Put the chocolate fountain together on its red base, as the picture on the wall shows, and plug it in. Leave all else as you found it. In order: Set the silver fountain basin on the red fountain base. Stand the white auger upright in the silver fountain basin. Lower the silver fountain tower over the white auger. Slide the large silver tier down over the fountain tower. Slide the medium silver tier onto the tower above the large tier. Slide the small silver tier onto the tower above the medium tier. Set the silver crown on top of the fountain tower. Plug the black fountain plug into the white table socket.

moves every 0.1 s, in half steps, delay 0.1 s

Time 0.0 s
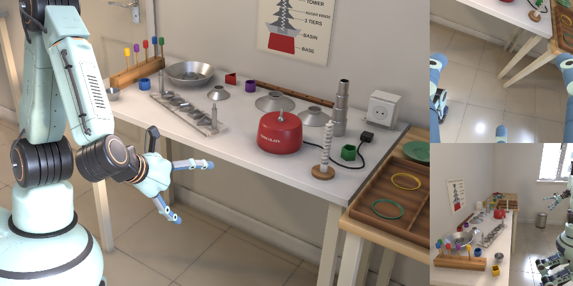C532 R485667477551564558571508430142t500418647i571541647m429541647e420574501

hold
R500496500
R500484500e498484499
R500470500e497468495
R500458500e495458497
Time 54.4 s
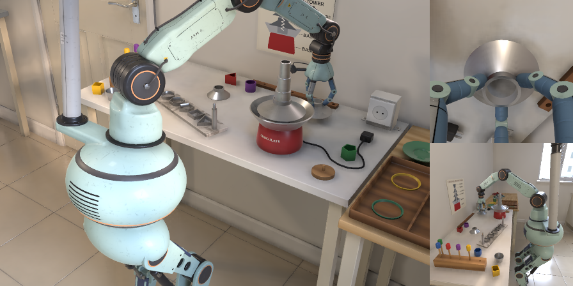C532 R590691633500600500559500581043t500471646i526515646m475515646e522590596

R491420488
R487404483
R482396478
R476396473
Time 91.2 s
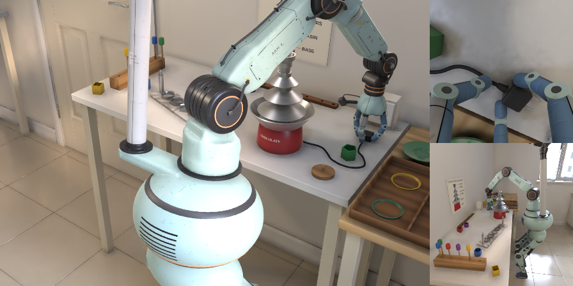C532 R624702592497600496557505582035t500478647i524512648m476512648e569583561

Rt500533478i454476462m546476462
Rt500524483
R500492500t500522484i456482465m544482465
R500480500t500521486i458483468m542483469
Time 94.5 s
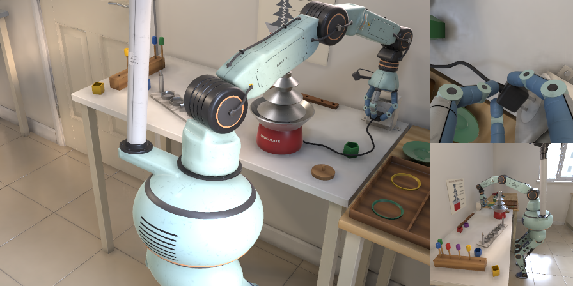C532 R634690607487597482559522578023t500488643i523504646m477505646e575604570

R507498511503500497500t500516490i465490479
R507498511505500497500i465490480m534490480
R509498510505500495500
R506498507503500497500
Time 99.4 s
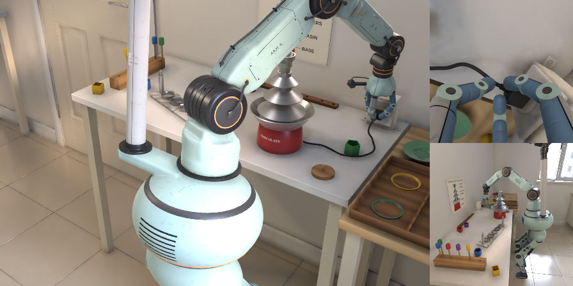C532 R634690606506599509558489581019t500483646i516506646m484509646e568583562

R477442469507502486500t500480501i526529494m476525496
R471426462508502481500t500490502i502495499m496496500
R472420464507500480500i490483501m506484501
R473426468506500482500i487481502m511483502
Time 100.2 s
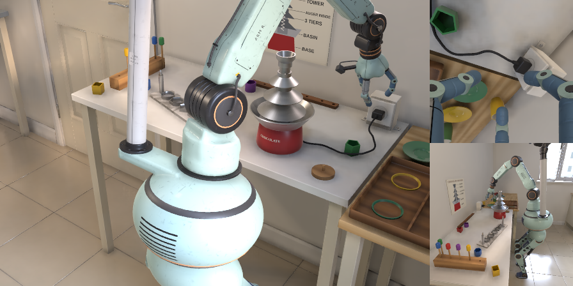C532 R625666594527595518554470578062t500462647i533521646m467520647e546558548

hold
hold
hold
hold
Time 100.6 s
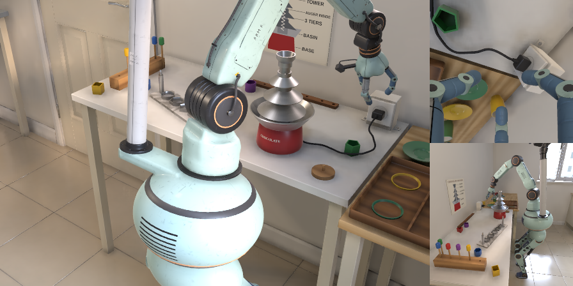C532 R625665594528594518554469578060t500462647i533519646m467520646e545557547

hold
hold
hold
hold
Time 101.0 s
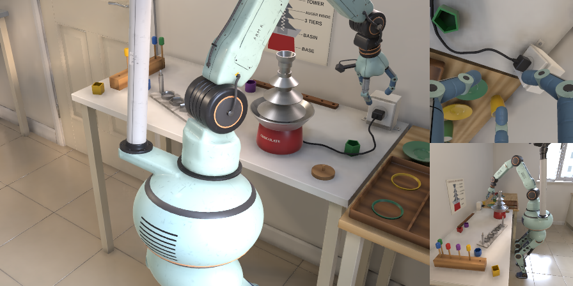C532 R625665594528594518554469578060t500462647i533519646m467519646e545557547

hold
hold
hold
hold
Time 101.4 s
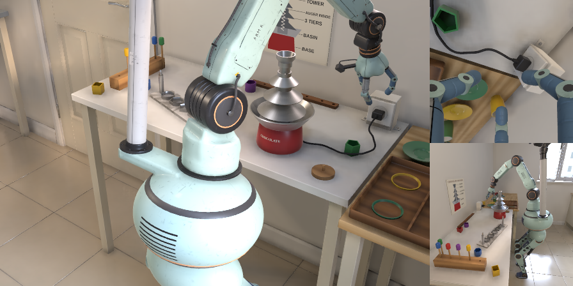C532 R625665594528594518554469578060t500462647i533519646m467519646e545557547

done
